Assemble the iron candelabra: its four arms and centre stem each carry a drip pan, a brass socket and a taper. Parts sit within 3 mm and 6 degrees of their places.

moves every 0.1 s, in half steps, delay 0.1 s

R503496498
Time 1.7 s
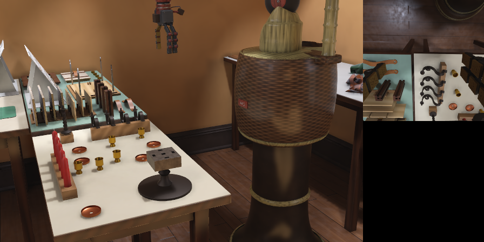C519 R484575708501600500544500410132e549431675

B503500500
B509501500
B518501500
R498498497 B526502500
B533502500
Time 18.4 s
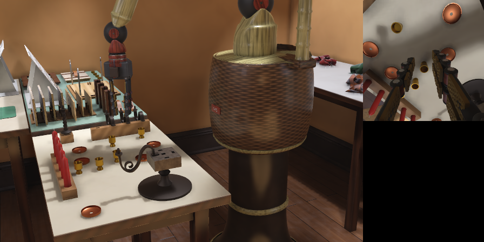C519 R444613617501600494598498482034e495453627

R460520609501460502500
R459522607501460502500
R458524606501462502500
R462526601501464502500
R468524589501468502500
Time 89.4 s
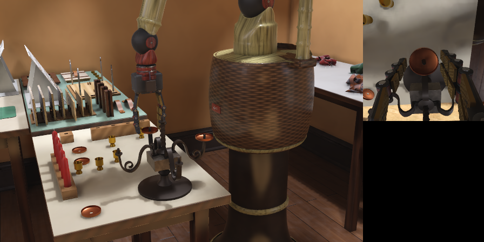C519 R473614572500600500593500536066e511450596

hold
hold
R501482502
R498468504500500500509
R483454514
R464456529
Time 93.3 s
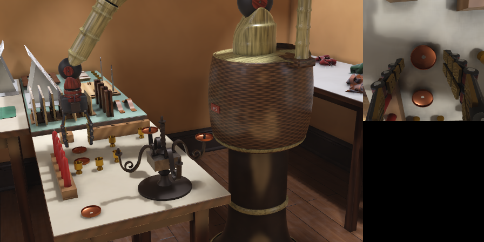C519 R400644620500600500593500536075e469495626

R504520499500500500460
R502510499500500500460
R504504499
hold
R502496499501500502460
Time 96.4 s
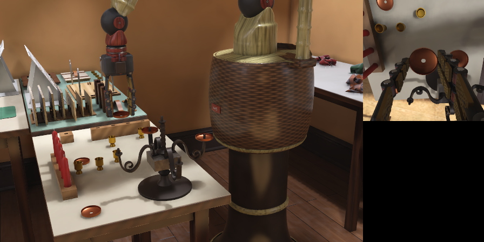C519 R452597569499600501593500536054e508447601

R577448428
R578450426
R578452426
R578458426
R576466427
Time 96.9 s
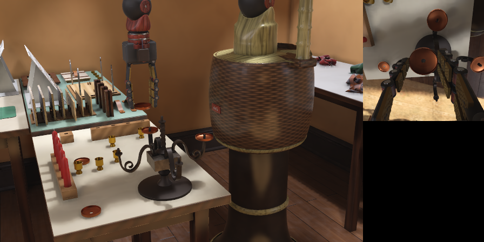C519 R472586550499600501593500536054e523438595

R570478436
R559490445
R540498463
R524502479
R510502493
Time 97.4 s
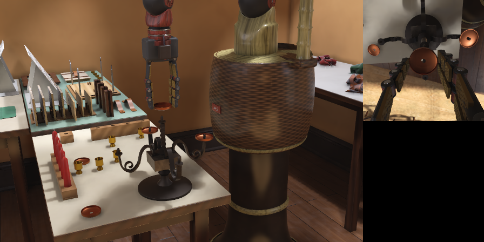C519 R486583535500600501593500536054e532436590

hold
R501496502
hold
hold
hold
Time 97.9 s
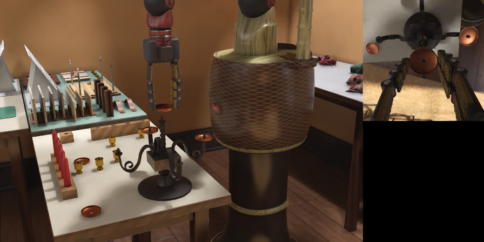C519 R487583535500600501593500536054e532436589

R501496504
R499496506
hold
hold
hold
R499504513
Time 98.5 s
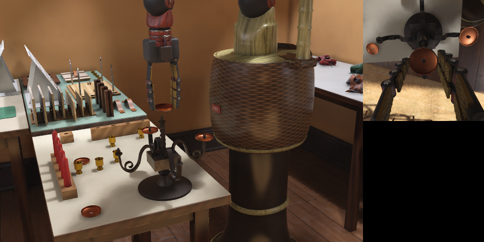C519 R487583535500600501593500536054e532436589

R495514521
R491522530498500501500
R491526533
R494524523
R500520510
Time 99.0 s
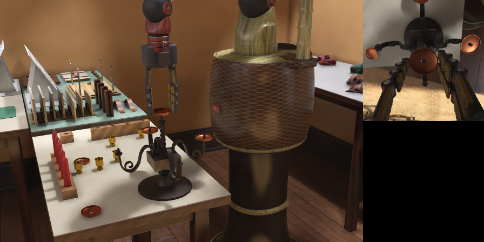C519 R485588540500600500593500536054e530438590

R501516502
R501516502
R501514504
R501512504
hold
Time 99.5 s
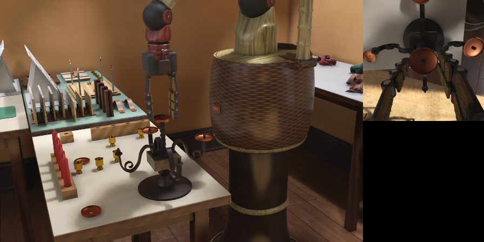C519 R485594540500600500593500536054e528441588

R501500502
hold
hold
R502500503500500500512
hold
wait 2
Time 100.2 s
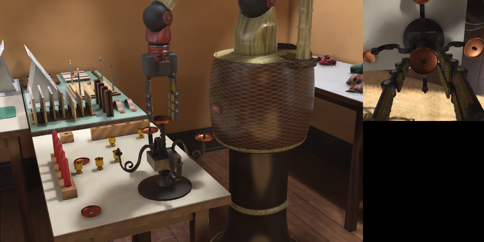C519 R485594540500600501593500536054e528441587

hold
hold
hold
hold
hold
hold
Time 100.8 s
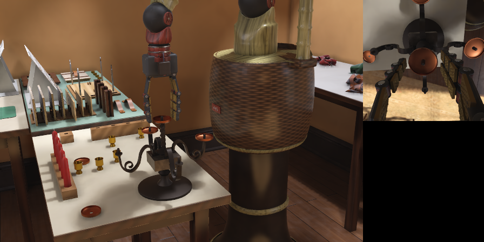C519 R485594541500600500593500536066e528441587

R501480502
R498464504
R486444512500504500500
R469442526500512500509
R442462542500520500500
R420494557500528500500
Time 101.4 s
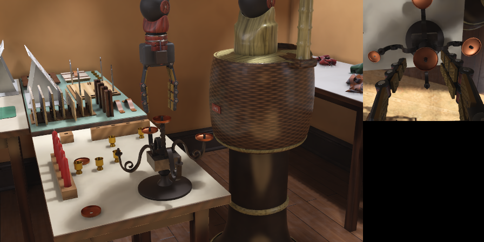C519 R482585542499600500595500533066e530437592

R407524563500532500500
R407540563500532500500
R412550562500530500500
R414554563501530502500
R417560563501530502500
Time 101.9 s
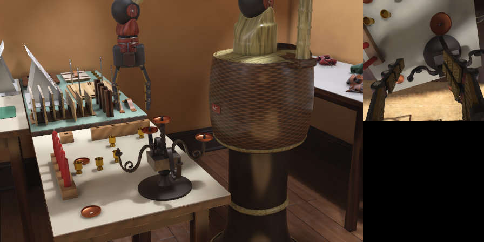C519 R460591557501600500600499507075e516442597

R418564561501528502500
R419566559499528503500
R420568557501528504500
R422570556501528504500
R423572554501526502500
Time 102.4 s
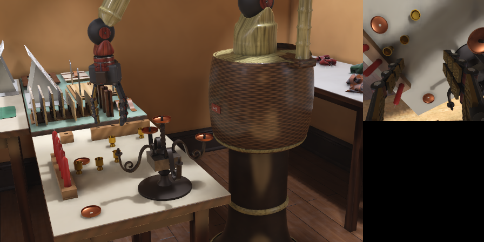C519 R439608572501600500598499482075e498456600

R424574556501526502500
R426578555499526503500
R428580551499526503500
R432578549499524503500
R442572542502520503500
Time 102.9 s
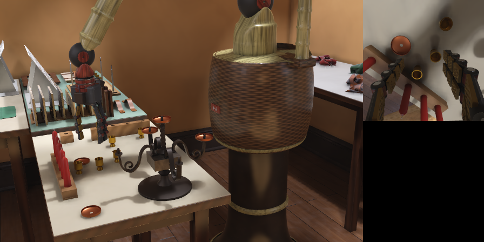C519 R420627585501600500591499459075e481476606

R455562533501516504500
R470542520501510504500
R485526513499506503500
R494510506
hold
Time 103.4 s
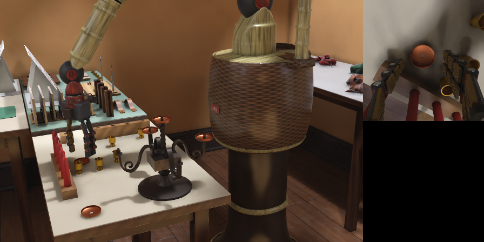C519 R409642593501600500586500448075e473491609

hold
hold
hold
hold
R503498498
hold
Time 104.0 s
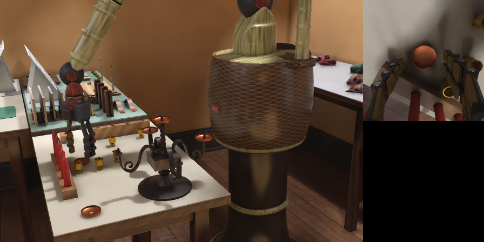C519 R408642593500600500585500448075e473491609

hold
hold
R501504502
R501512502
R503520501
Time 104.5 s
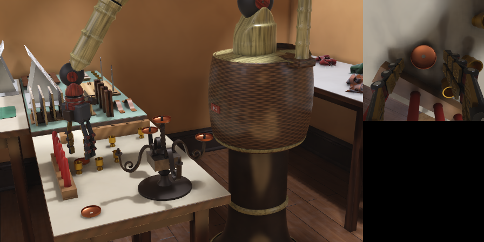C519 R409643593500600500585500448075e473492609

R503522501500500500460
R503520501500500500460
R501512502500500500460
R500504500
R503500501500500500460
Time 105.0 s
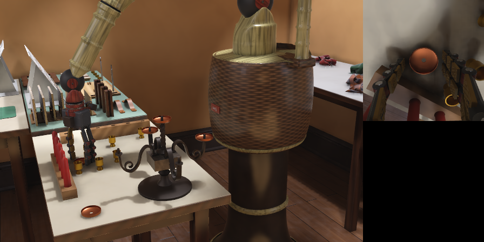C519 R408649593501600500585500448068e472496609

R503496501501500502460
R503496501501500502460
R503496501500500500490
R503496501500500500490
R501496502500500500490
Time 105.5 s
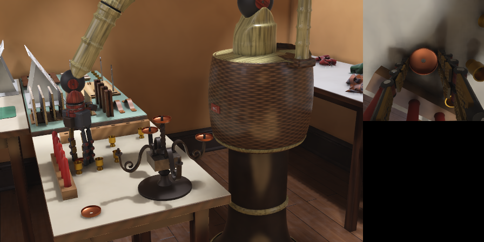C519 R409649593500600501585500448054e472497609

hold
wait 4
R503482498
R506464494
R516438477
R529422457
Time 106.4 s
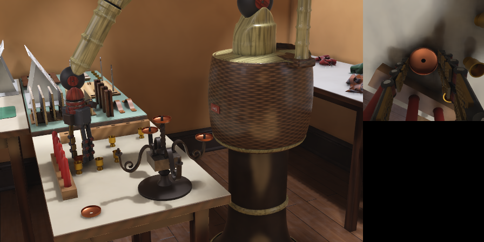C519 R409645592500600501585500448054e472494609

R539416437
R548420424
R550426418
R551430415
R553434414
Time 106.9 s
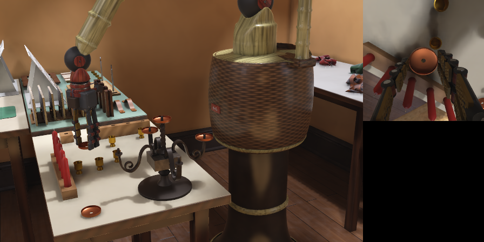C519 R419626574499600501585501448054e482477600

R554438413
R554440413
R556442411
R556446409
R556450409
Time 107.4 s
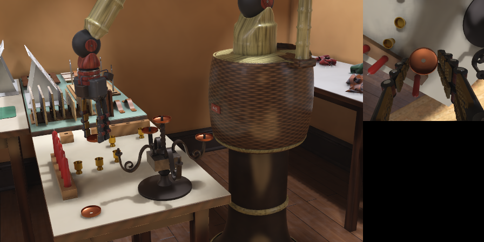C519 R433611551500600501585501448054e494466590

R556456409
R558464410
R550474418
R542482430497500499500
R529492454
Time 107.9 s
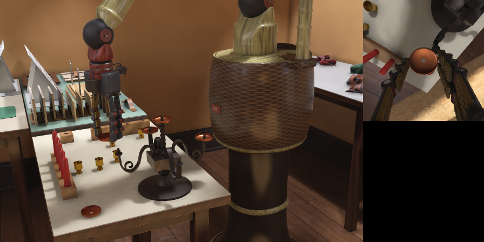C519 R446603528500600502585501448054e504461579

R518498473
R509500492
hold
R502498503
hold
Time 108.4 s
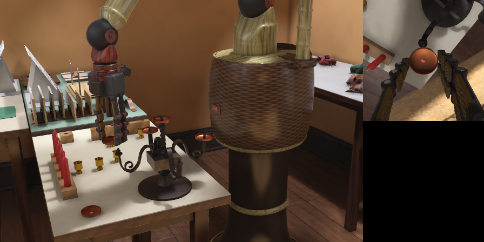C519 R449603523500600500585500448054e507462576

hold
hold
hold
R501496504
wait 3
R505502511
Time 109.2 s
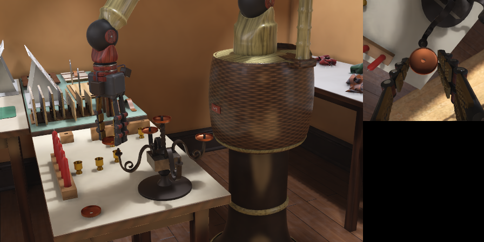C519 R449603523500600500585500448054e507462576

R511512519
R516522528
R517524529
R512522521
R505520511
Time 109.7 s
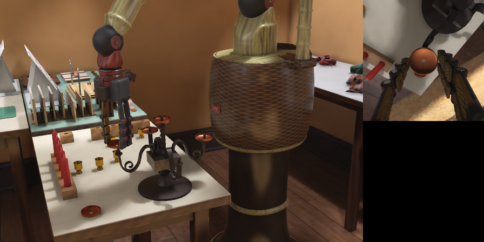C519 R453608528500600500585500448054e507462577

R501516502
R501516502
R502514503
R503512505
hold
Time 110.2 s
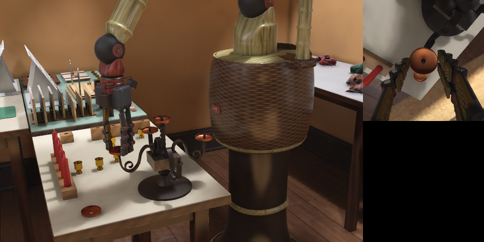C519 R453613528500600500585500448054e505465576

hold
R502498503
hold
hold
hold
R502498503500500500512
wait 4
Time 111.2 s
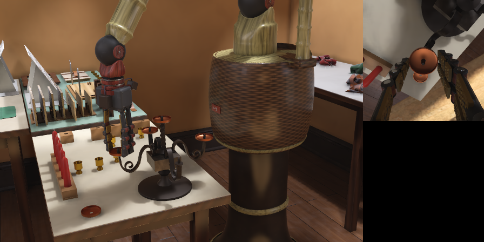C519 R453614528500600500585500448055e505466575

hold
hold
hold
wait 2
R501484502
R501470502500500500509
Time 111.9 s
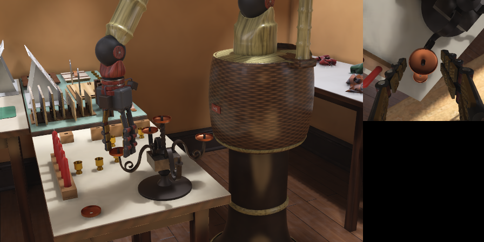C519 R453614528500600501585500448066e505466575

R495456496500496500500
R490452490500490500500
R474458472500480500500
R464470457500472500500
R455492448500466500500
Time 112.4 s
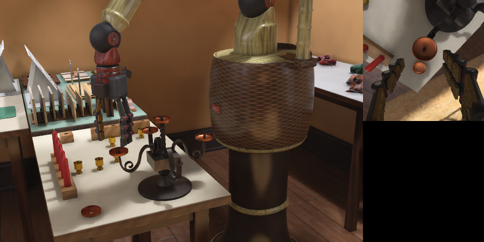C519 R450604524500600501590500457075e506462576

R453510445500464500500
R455536448500464500500
R459556450498466501500
R468578459498470501500
R474590469498478501500
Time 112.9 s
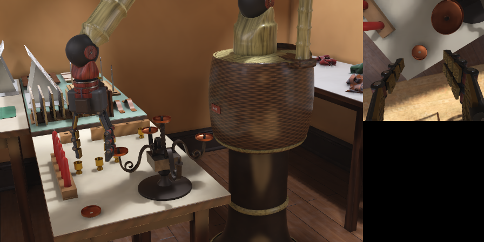C519 R438613510501600501599500486075e499477568

R482600481498484501500
R488596486497490502500
R497586495497494502500
R499568498
R499544503
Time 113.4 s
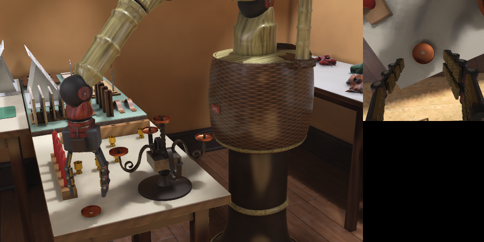C519 R434637506501600501600499497075e494500562

R499526503
hold
R502502503
hold
hold
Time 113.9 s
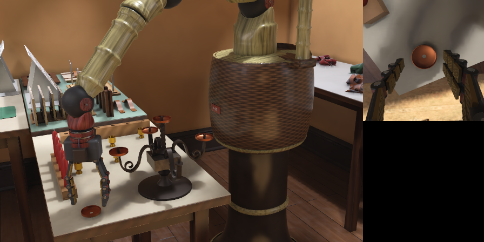C519 R433642506500600500600500497075e493506561

R502504503
R504512502
R504520502
R501522502500500500460
R499520503500500500460
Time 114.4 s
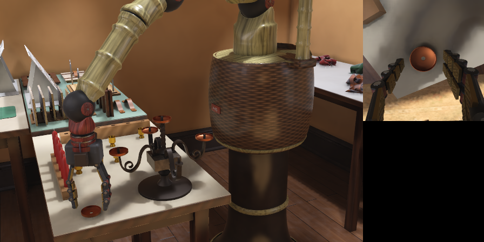C519 R434646505500600501600500497075e493508561

R502512503498500501460
R502504503
hold
R501494502500500500460
R502496503500500500460
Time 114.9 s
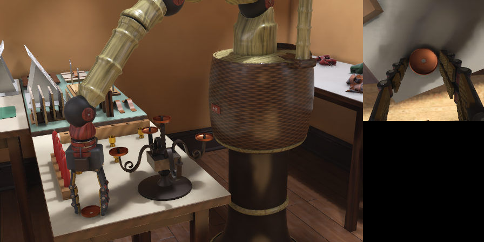C519 R434649505500600500600500497058e493511561

R502496503500500500460
R502496503500500500490
R502496503500500500490
R501496502500500500490
hold
hold
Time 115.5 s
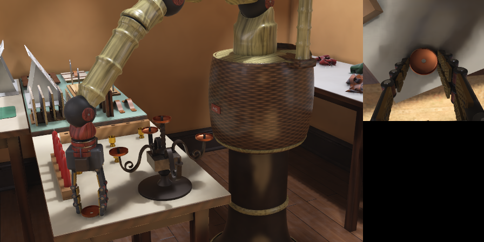C519 R434649505500600500600500497054e493511561

R502482503
R507466503
R523438501
R546420503
R565408500
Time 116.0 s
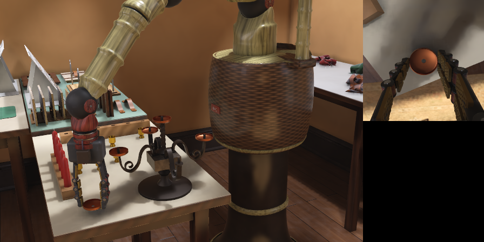C519 R437641505500600500600500497054e494505561

R577410499
R584416499
R585420500
R588422498
R594426499
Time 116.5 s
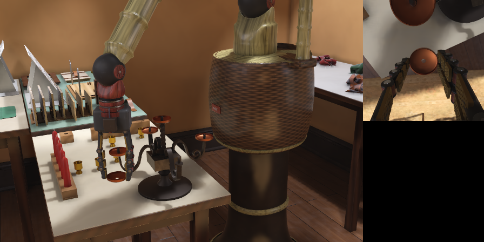C519 R456620505499600500600501497054e506480562

R598430499
R601436499
R601444496
R603454498
R594470499
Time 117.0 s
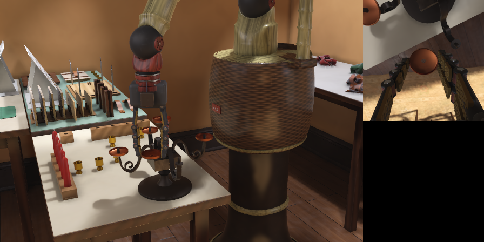C519 R481605503499600500600501497054e522461564

R579484499
R556496501
R534500501
R514500503
hold
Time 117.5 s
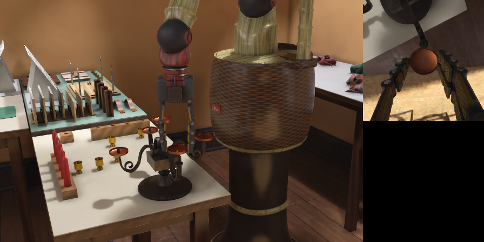C519 R496603503500600501600500497054e531456565

hold
hold
R503502512
R503512522
R502522532
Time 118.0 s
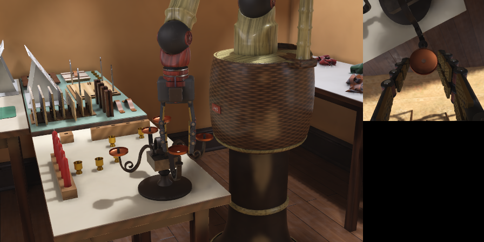C519 R497604504500600501600500497054e531456565

R501524533
R502524525
R501520512
R501518502
R501516502
